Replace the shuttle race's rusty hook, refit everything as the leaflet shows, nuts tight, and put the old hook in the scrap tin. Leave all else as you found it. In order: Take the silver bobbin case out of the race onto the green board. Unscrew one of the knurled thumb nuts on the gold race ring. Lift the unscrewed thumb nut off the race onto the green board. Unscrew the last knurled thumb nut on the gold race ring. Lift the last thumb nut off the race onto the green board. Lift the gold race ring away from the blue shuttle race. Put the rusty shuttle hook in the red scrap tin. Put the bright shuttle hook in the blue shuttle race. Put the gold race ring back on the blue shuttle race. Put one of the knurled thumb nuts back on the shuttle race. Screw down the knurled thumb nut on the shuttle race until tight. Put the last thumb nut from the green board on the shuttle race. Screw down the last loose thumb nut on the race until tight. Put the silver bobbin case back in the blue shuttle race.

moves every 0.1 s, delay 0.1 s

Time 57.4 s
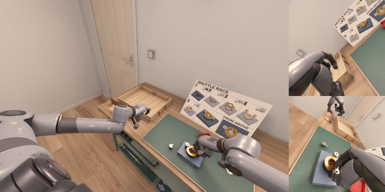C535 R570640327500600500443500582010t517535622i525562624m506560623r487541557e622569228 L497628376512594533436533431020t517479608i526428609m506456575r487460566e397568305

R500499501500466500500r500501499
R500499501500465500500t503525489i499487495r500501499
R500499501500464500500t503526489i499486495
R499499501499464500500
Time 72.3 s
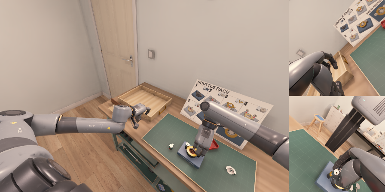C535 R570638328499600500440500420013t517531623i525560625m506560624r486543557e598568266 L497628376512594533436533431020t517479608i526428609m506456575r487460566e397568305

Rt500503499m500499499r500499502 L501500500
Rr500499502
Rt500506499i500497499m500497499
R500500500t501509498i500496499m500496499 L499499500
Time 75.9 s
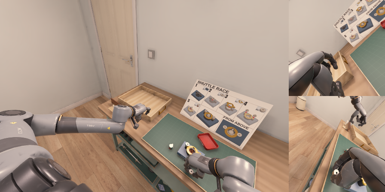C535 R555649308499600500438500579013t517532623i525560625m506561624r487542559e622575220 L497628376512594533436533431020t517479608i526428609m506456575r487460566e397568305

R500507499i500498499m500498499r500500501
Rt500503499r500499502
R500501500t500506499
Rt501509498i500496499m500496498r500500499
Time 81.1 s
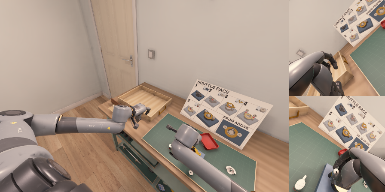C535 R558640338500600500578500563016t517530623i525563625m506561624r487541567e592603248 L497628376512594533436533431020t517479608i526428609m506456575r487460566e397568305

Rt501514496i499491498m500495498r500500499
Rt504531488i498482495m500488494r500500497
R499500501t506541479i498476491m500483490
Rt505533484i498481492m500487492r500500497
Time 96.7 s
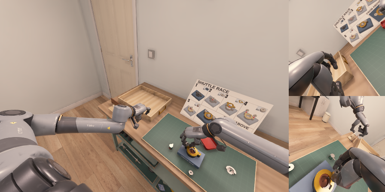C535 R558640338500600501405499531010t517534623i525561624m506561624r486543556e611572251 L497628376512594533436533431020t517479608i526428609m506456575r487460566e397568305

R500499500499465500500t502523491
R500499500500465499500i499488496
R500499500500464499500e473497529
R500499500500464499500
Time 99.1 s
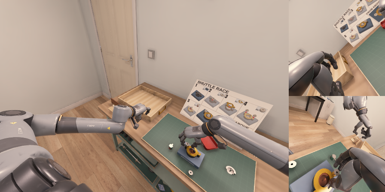C535 R558640338501600500412501547031t517523623i526570624m506570624r487540567e613570248 L497628376512594533436533431020t517479608i526428609m506456575r487460566e397568305

R499500499500534501500
R499500499500533501500
R498501499500533500500
R498500499500534500500
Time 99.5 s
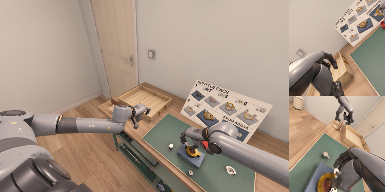C535 R558640338500600499446501584031t517523623i526570624m506570624r487540567e616570242 L497628376512594533436533431020t517479608i526428609m506456575r487460566e397568305

R498500500501534500500
R499501501501534499500
R500501501500534499500
R500500501500535499500
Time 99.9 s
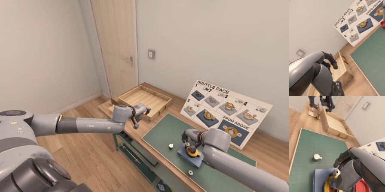C535 R557640338499600500494500600031t517523623i526570624m506570624r487540567e614581240 L497628376512594533436533431020t517479608i526428609m506456575r487460566e397568305

R500500501500535499500e486519510
R500500501500535499500
R500501500500535499500
R500501500499534499500e480514519
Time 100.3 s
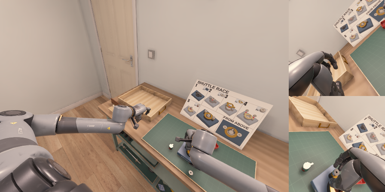C535 R557640338499600501550500587031t517523623i526570624m506570624r487540567e607589245 L497628376512594533436533431020t517479608i526428609m506456575r487460566e397568305

R500501501499534499500
R501500501499533499500t500502500i500499500m500498500
R500500501499522499500t500508500i499493500m500493500
R500501500499509499500t500503500i500498500m500499500
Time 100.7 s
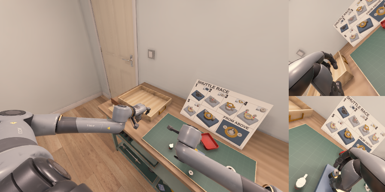C535 R558639338499600501578500563026t517525623i525568624m506568624r487540567e598594251 L497628376512594533436533430020t517479608i526428609m506456575r487460566e397568305

Rt501517496i499493499m500493498r500500498
R501500499t500502500i500498500m500497500r500499500
Rt499501501i500497501r500500501
Rt499494501i500502500m500498501r500500501
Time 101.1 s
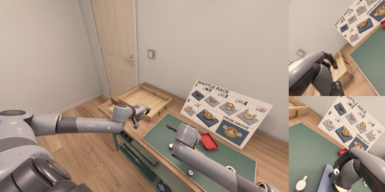C535 R557639338500600500579500562016t517531623i525564625m506563624r487540567e598594252 L497628376512594533436533431020t517479608i526428609m506456575r487460566e397568305

Rt500504499i500498499m500498499
Rt502522492i499490496m500491496r500500497
R500500499500498500500t505538483i498481493m500483492
R500499499500486500500t504531486i499484495m500486494r500500497
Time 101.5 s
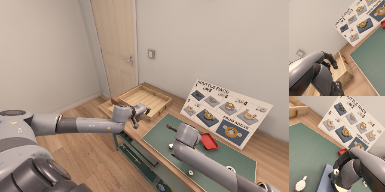C535 R557640338500600500578500563011t516534622i525562623m506560623r487540565e598594252 L497628376512594533436533431020t517479608i526428609m506456575r487460566e397568305

R500499500500473500500t504527489i499485496m500488495r500500497e522487485
R500500499500466501500t504528487i499484495m500487494r500500497
R500500499500464501500t505531485i499483493m500486493r500500497
R500500499500464501500t505530486r500500497
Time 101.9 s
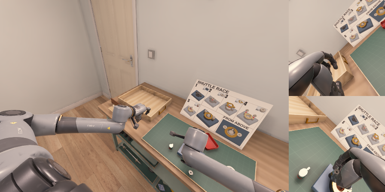C535 R557640338500600500543500590010t517535622i525562624m506560623r487540561e607589245 L497628376512594533436533431020t517479608i526428609m506456575r487460566e397568305

R500500499500464501500t504527488i499485494m500487494e519481484
R500500499501465501500t503525490i499486495m500488495r500501497
R500499499501465501500t503524490i499487495m500489495
R500499499500465501500t503522491m500490496
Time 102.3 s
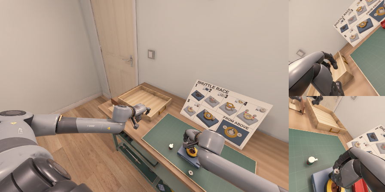C535 R558640338500600501492499600010t517535622i525562624m506560624r487541558e614581240 L497628376512594533436533431020t517479608i526428609m506456575r487460566e397568305

R500499499500465500500t502521492i499488496r500501499
R500499499500465500500t502520492m500490496
R500499499500465501500r500501499
R501499500500465500500
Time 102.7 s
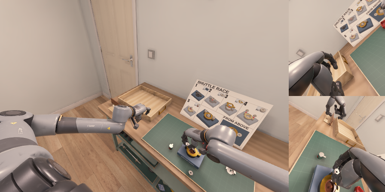C535 R558640338500600500443500582010t517535622i525562624m506560624r487542557e616570242 L497628376512594533436533430020t517479608i526428609m506456575r487460566e397568305

R501499500500466500500
R500499500500466500500t502519493
R500500500500465500500
R500499500500464500500
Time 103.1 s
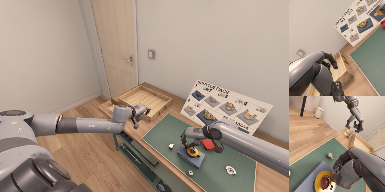C535 R558640338500600501410500543011t517534623i525562624m506560624r486542556e612568249 L497628376512594533436533431020t517479608i526428609m506456575r487460566e397568305

R500499500500465500500
R500500500500465500500
R500499500500464499500t502519493i499489496m500492496
R500499500500464499500e473499529
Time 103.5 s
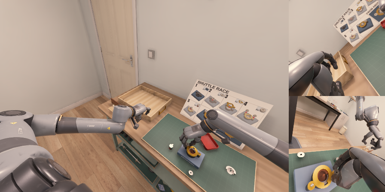C535 R558640338499600501400499492011t517534623i525562624m506560624r486542556e603572259 L497628376512594533436533430020t517479608i526428609m506456575r487460566e397568305

R500499500500465499500
R500499500500465499500
R500499500500465499500t502520492i499489496m500491496
R500499500500465499500
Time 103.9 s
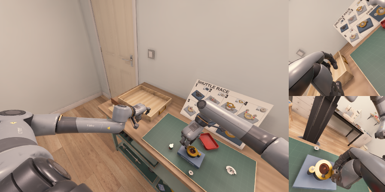C535 R557639338499600501418500443011t517534623i525561624m506560624r486542556e590572270 L497628376512594533436533430020t517479608i526428609m506456575r487460566e397568305

R500499500500467499500t501516495i499491497m500493497e467494519
R500499499500478499500t500506498i500497499m500498499
R500499499t500499500i500501500m500501500
R500499499500502499500t500499500i500502500m500502500
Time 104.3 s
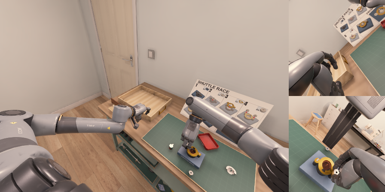C535 R558640338499600500440500420013t517532623i525562624m506561624r486542556e581570276 L497628376512594533436533430020t517479608i526428609m506456575r487460566e397568305

R500499499500509500500t500499500i500502500m500502500
R501500499500519500500t500499500i500502500m500502500
R501500499500529500500t500495500i501506500m500506500r500499502
R501500499500534500500t500492500m500507500r500499505e534501478
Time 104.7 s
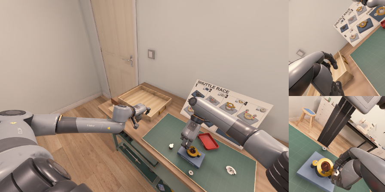C535 R558639338500600500418500443022t517528623i525567624m506565624r487542557e588571272 L497628376512594533436533431020t517479608i526428609m506456575r487460566e397568305

R500500499500535500500t500494500r500499505
R500501499500535501500r500499506
R500500500501535501500i500501500r500499505
R500500500501535501500r500499504e528497473
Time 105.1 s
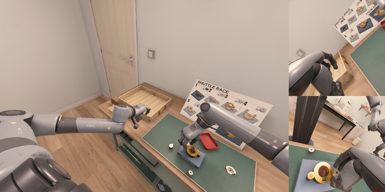C535 R557639338500600500401500485029t517524623i526569624m506569624r487540564e602572261 L497628376512594533436533431020t517479608i526428609m506456575r487460566e397568305

R500500499500534501500m500501501r500500503
R500500499500534501500
R500500499500535500500
R500500499501535500500e517486480
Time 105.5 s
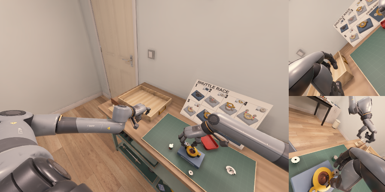C535 R557640338501600499409501541030t517523623i526570624m506570625r487540567e611569251 L497628376512594533436533431020t517479608i526428609m506456575r487460566e397568305

R500500499501534500500
R500500499500534501500
R499500499500533501500
R498500499500533500500
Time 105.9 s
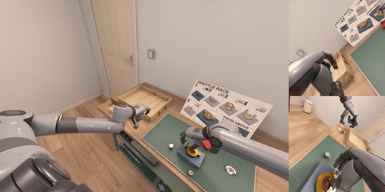C535 R558640338500600499436501577030t517523623i526570624m506570625r487540567e616564245 L497628376512594533436533431020t517479608i526428609m506456575r487460566e397568305

R497500499500533500500
R498501500501535500500
R499501500501535500500
R500500501500534499500
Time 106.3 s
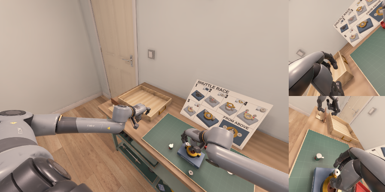C535 R557639338499600500487500599030t517523623i526570624m506570625r487540567e616574241 L497628376512594533436533431020t517479608i526428609m506456575r487460566e397568305

R500500501500534499500
R500501501500535499500
R500501501500535499500e485516515
R500501501499535499500
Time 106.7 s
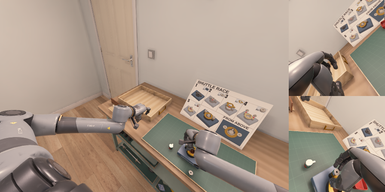C535 R557639338499600501532499595030t517523623i526570624m506570625r487540567e610583245 L497628376512594533436533431020t517479608i526428609m506456575r487460566e397568305

R500500501499534499500
R500501501499534499500
R500500501500533499500t500502501i500499501m500497500e477512519
R500500500499522499500t500507501i499493501m500491500
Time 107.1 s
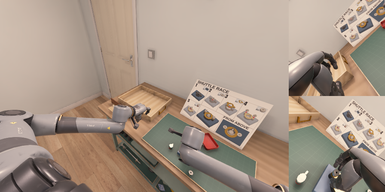C535 R557639339499600501573500568030t517524623i526570624m506570625r487540567e601589252 L497628376512594533436533431020t517479608i526428609m506456575r487460566e397568305

R500500499499509499500t500510500i499490500m500494499
Rt500506500i499493500m500494500
Rt500501499i500498499m500499499
Rt501509497i500494498m500495498r500500499
